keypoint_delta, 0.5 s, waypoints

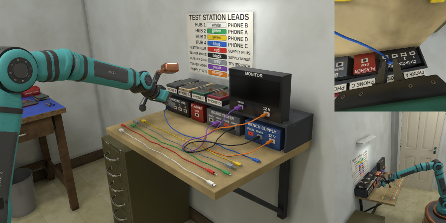R -21 450 1400, 51 65 56, -74 0 67, 15. Camera 535, -2 33 94, 100 7 0

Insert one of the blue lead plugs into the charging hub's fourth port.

R508509511511499481539500466
